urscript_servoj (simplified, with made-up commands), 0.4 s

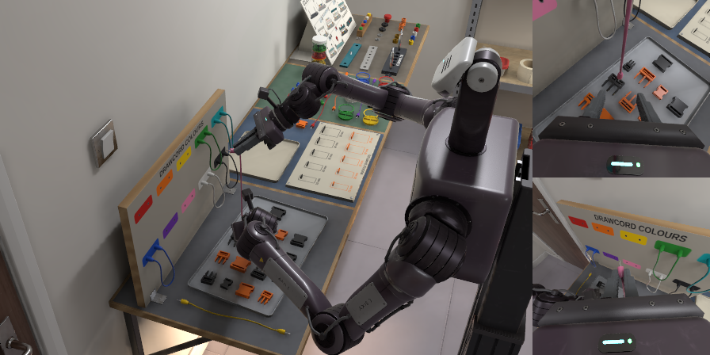R joints 56 46 -38 113 -67 -31 98, 600 -108 328, 71 40 -58, 49 -87 0, 9. L joints 27 9 -32 85 -53 -46 38, 561 -66 76, 39 -53 -75, -81 -59 0, 56. Torso joints 767. Base. Camera 77 1091 1276, 27 -73 -63, -94 -35 0
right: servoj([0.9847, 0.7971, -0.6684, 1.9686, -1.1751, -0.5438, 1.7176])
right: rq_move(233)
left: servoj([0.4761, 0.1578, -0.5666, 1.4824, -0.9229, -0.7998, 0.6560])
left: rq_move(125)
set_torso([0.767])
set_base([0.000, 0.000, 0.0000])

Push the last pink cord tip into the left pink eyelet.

right: rq_move(255)
left: servoj([0.5548, 0.0897, -0.6064, 1.3372, -0.8529, -0.7796, 0.6017])
left: rq_move(195)
